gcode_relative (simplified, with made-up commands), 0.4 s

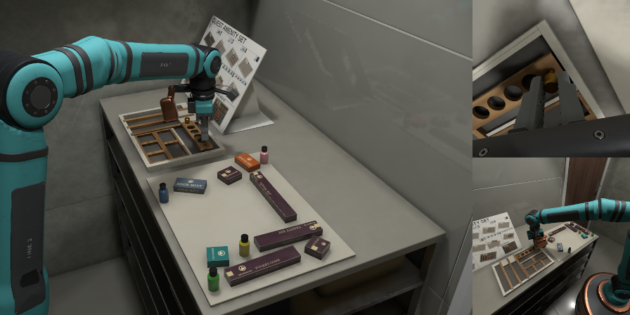R 590 447 71, 0 0 -100, -22 -98 0, 16. Camera 311 -718 744, 26 81 -53, 95 -30 1

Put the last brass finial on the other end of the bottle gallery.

G91 G1 X-0.5 Y0.4 Z-4.4 A0.0 B0.0 C0.0 S0.0
